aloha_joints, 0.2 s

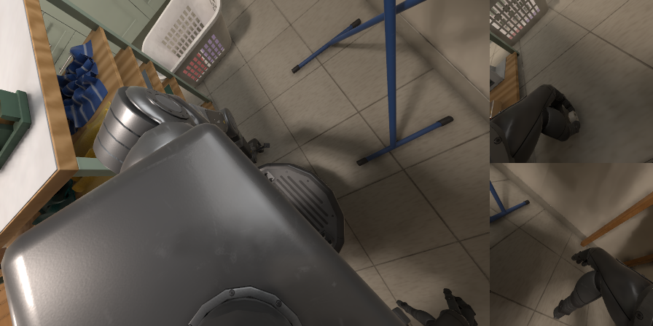R joints -39 14 24 127 20 -28 14, 213 -398 347, -4 -4 -100, 96 -30 -2, 96, tips 15 -12 123, 21 106 124, 4 106 125, -13 107 122, -28 104 102. L joints 35 26 -118 42 -11 -45 -160, 153 359 21, 2 -19 -98, -31 -93 18, 9, tips 15 -29 124, 15 -63 125, 7 -43 71, -10 -40 64, -21 -39 57. Torso joints 5. Base. Head 50 66. Camera 264 46 977, -24 31 -92, 66 -64 -39
[0.615, 0.446, -2.064, 0.727, -0.183, -0.781, -2.791, 0.10, 0.015, -0.029, 0.124, 0.015, -0.063, 0.125, 0.007, -0.043, 0.071, -0.010, -0.040, 0.064, -0.021, -0.039, 0.057, -0.686, 0.250, 0.426, 2.208, 0.342, -0.480, 0.242, 1.00, 0.015, -0.012, 0.123, 0.021, 0.106, 0.124, 0.004, 0.106, 0.125, -0.013, 0.107, 0.122, -0.028, 0.104, 0.102, 0.005, 0.000, 0.000, 0.000, 0.873, 1.151]

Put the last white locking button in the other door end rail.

[0.650, 0.521, -2.068, 0.891, -0.182, -0.863, -2.815, 0.00, 0.016, -0.044, 0.119, 0.017, -0.049, 0.120, 0.007, -0.043, 0.069, -0.010, -0.040, 0.061, -0.020, -0.040, 0.055, -0.686, 0.250, 0.426, 2.208, 0.342, -0.480, 0.242, 1.00, 0.015, -0.012, 0.123, 0.021, 0.106, 0.124, 0.004, 0.106, 0.125, -0.013, 0.107, 0.122, -0.028, 0.104, 0.102, 0.005, 0.000, 0.000, 0.000, 0.872, 1.149]
